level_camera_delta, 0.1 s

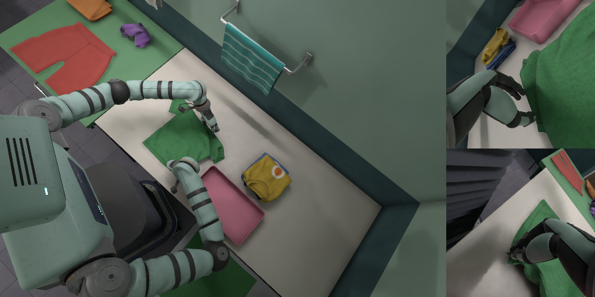R -99 1007 214, 15 98 -14, -72 21 67, 0, tips 12 34 105, 18 40 105, 3 40 106. L 32 994 420, 0 100 0, -73 1 69, 34, tips 13 -16 104, 18 -62 105, 3 -63 106. Base. Camera 1037, 9 95 31, 100 -10 0

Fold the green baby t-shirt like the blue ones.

R500500500t507538476i496476485m502485491 L500501500500501500499t500500500i500500500m501500500 B500500500
